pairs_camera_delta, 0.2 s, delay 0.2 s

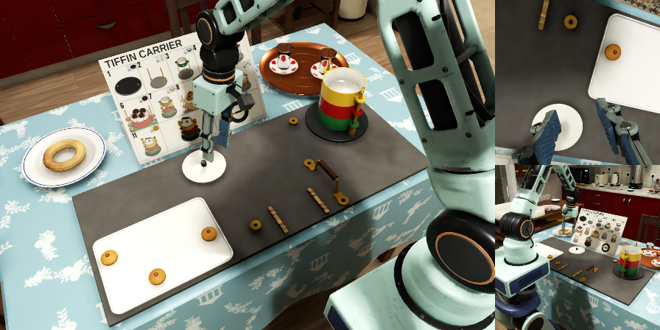R -72 -45 873, -8 71 70, -52 57 -64, 49. Base. Camera 829, -2 -65 -76

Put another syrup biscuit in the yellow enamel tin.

position x=-94 y=+64 z=-37 rotation rx=+2.7 ry=-16.6 rz=-13.3 | base forward=+0 left=+0 turn_left=+0.0
